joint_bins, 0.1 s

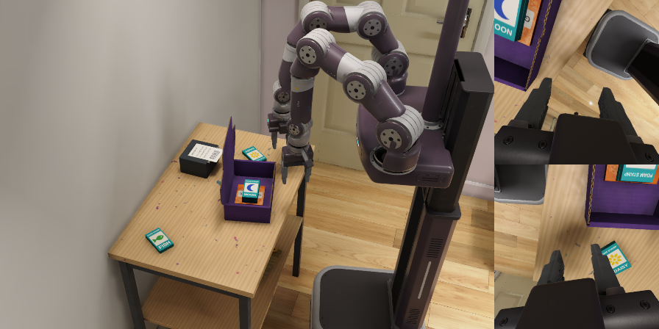R joints -8 32 44 92 0 13 -96, 389 -143 143, 0 0 -100, 97 24 0, 39. L joints -29 48 10 121 1 0 -48, 328 40 147, 1 0 -100, -97 -24 -1, 66. Torso joints 858. Base. Camera 307 1453 1403, 10 -76 -65, -99 -12 -1

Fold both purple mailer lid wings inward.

128 127 128 129 128 127 129 107 128 128 128 129 128 127 128 180 128 128 128 128
